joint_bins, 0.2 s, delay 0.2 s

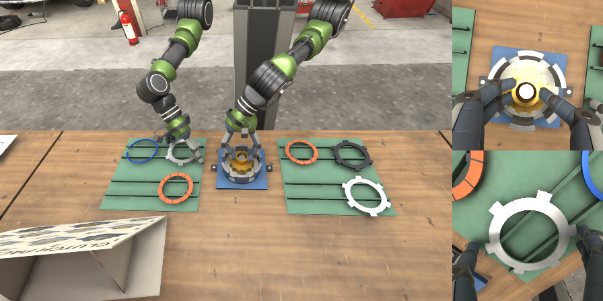R joints 6 -3 86 39 -70 103, 466 -198 17, 0 0 -100, -48 -88 0, 126, tips 0 -80 143, 12 78 144, -12 78 144. L joints -26 -3 92 25 -53 112, 494 8 68, 34 8 -94, 20 -98 -1, 31, tips 0 23 144, 12 -24 146, -12 -25 146. Torso joints 818. Base. Camera 885 67 588, -60 -16 -78, -21 98 -4

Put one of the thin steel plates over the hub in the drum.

128 128 128 128 128 128 237 128 136 129 128 120 129 128 120 129 128 128 128 128 128 128 34 128 139 132 128 118 131 128 118 131 128 128 128 128
